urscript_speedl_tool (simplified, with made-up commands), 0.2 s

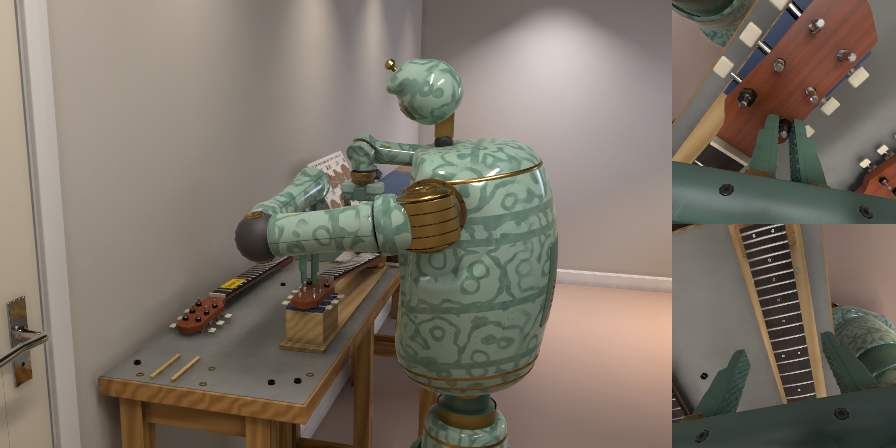R 77 444 1963, 0 100 0, 96 0 -27, 70. L -58 479 1568, -1 100 0, -98 -1 -21, 12. Base. Camera 606, 0 22 98, 100 -1 0

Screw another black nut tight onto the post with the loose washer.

right: speedl(in_tool([0.000, 0.000, 0.000, 0.00, 0.00, 0.00]), a=5)
right: rq_move(94)
left: speedl(in_tool([0.000, 0.000, 0.006, 0.03, 0.01, 2.06]), a=5)
left: rq_move(255)
set_base([0.000, 0.000, 0.00])
